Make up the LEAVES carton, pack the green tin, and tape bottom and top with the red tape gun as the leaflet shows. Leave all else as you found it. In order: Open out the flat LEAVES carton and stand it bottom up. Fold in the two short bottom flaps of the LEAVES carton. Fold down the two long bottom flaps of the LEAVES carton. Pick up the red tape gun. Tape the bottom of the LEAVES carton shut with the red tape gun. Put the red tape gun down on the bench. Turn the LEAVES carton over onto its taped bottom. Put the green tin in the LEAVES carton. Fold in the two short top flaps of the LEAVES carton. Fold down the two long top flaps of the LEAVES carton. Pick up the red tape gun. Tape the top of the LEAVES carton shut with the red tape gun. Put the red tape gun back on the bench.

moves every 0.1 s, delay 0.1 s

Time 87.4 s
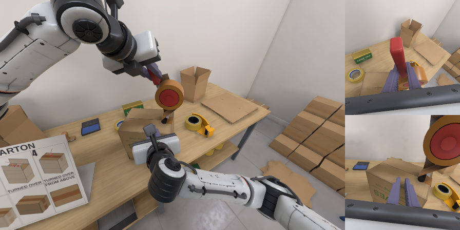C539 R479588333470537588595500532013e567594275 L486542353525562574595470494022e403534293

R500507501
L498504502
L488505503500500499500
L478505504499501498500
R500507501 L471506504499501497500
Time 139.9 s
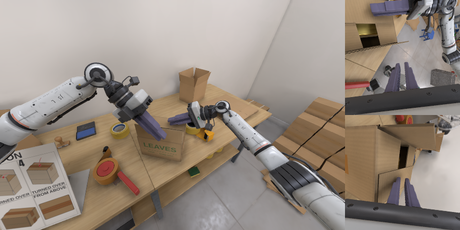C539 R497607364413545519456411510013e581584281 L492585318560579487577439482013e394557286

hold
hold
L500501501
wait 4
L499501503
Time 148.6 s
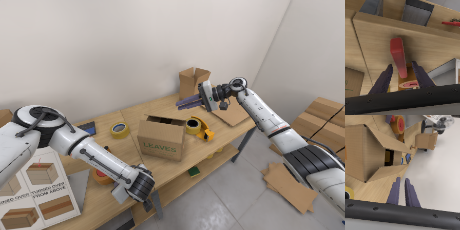C539 R507585367414547519454412510014e586572285 L443646308447575539440500420060e419553299

hold
L501500500500500500460
L501500500500500500460
L500500500500500500460
L500500500500500500460
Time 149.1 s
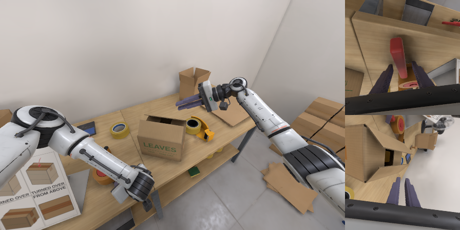C539 R507585367414547519454412510014e586572285 L443646308447575539440500420047e419553299

L500500500500500500475
hold
hold
hold
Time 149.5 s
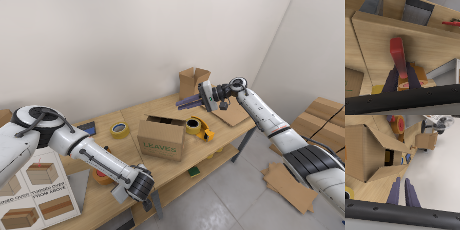C539 R507585367414547519454412510014e586572285 L443646308447575539440500420022e419553299

hold
hold
L500490500
L500482500
L499485500
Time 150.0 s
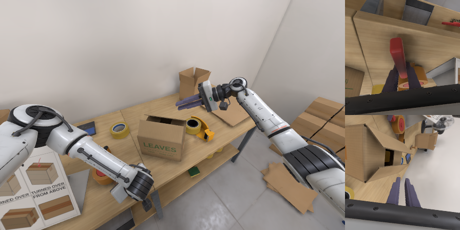C539 R507585367414547519454412510014e587572285 L443643308448576538440500420022e417550298

L500493500501499501500
hold
L500498501501500502500
hold
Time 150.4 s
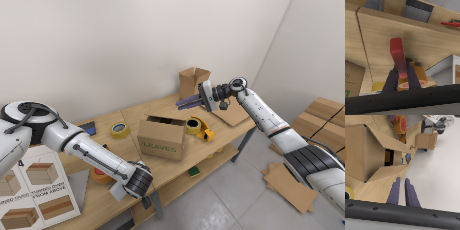C539 R507585367414547519454412510014e586572285 L443641308448576538441500419022e417550299

hold
R500500500e504495501
Re511488501
Re513485501 L500499499501500502500
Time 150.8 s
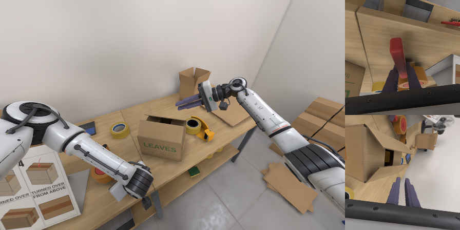C539 R506585367414547519454412510014e589570285 L443641308448576539441500419022e417550299

Re512484501
Re511484501
Re510484501
Re509483501 L500498500
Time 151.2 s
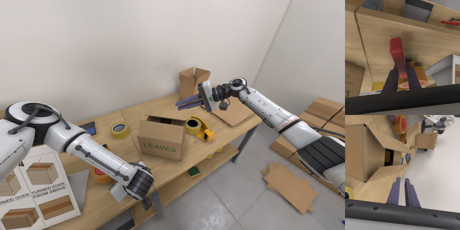C539 R507585367414547519454412510014e592564286 L443641308447575539441500419022e418550299

Re507483501
hold
hold
hold
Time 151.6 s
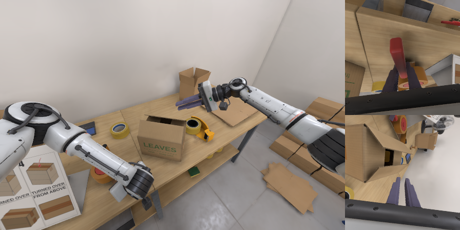C539 R507585367414547519454412510014e595558286 L443641308447575539441500419022e418550299

hold
R498497500499503502500 L502492503502498498500
R496493500498506506500 L504483506504495495500
R493487501496511512500 L507469512507490490500e482479496
R491483501493515518500 L510456517510485485500
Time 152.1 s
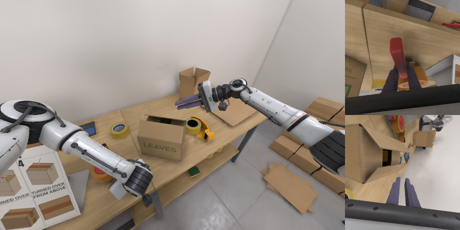C539 R506584367413544522458410513014e597560285 L444638309449577539444505417022e416548298

R491479500491519522500 L512445522512481481500
R492478500488520525500 L513438523513478479500e471469485
R494479499486520526500e516511485 L515434525513477479500e478469485
R497483499484519526500 L516433525513477480500e484472488
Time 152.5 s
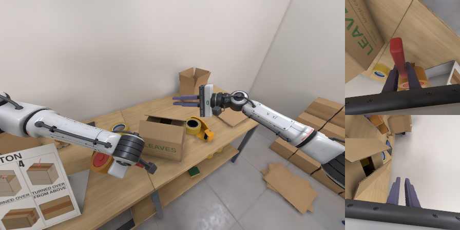C539 R502575368411520541494406533014e604567278 L449615318462584539475531408022e403535293

R498485499483518524500 L516433526514477480500e489475490
R498490499482517523500 L516435526514477479500e493479491
R500493500481517522500 L518435527513477478500e497480493
R501499500479518521500 L520435527513477478500e502480496
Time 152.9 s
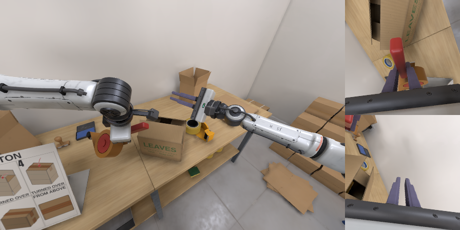C539 R500568367423502564543427553014e610559276 L457583331478586546528550418022e398522287

R501504500478520520500 L523436529513478477500e506482499
R499510500477521518500e484485515 L525438530513478475500e508484500
R495517501478522516500e475494519 L527439531512479473500e510486501
R492522502479523515500 L530441532512480472500e512488503
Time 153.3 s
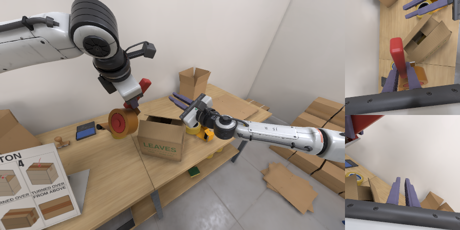C539 R500570367442506581572459555014e606553281 L466559342491583555566546441022e400517286

R488524503481522513500 L531446532511482472500e513490504
R487524504483521511500 L529453530510484473500e513492504
R487523503487519509500 L525462524508487477500
R488518502491516507500 L521470519507491482500
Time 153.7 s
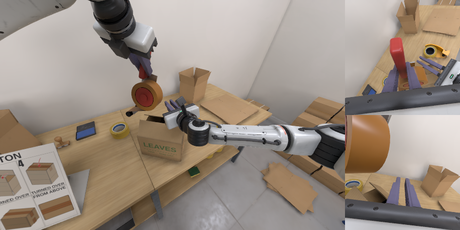C539 R495581368468523592593490535014e590557289 L478535356508574567593518469022e406512288

R492512501494511504500 L514481513505494488500
R495507501496506502500 L510488508503496493500
L512490505504498497500
R499500500 L519489502506500498500
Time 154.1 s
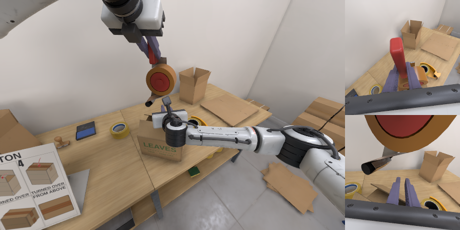C539 R491587368482531593598500519014e577561292 L485526362514566574598500481022e410512290

L534488500509500496500
R500500499500500500500 L548490496511500493500e524496507
L555501490509501489500e523502509
L554512484505503486500e520509510
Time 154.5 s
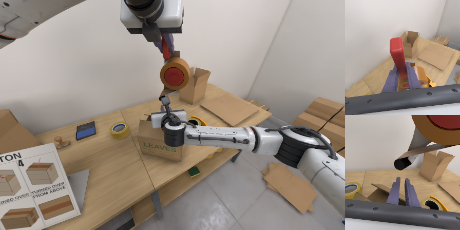C539 R491587368483531593598500518014e576561292 L502522362519553583598495481022e421510293

L548525482499503488500e519514511
L543535482496503492500e520515510
L538543484494502499500e526514509
R500499500 L532547487492501505500e532510507
